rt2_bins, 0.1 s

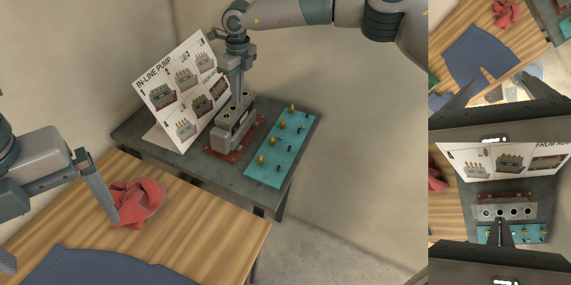R 757 -76 195, -1 0 -100, 32 -95 0, 5. L 411 438 393, 0 0 -100, 0 -100 0, 128. Base. Camera 150 325 752, 62 -31 -72, -50 -87 -5

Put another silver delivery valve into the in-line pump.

0 128 128 126 128 128 128 255 128 128 128 128 128 128 0 128 128 128
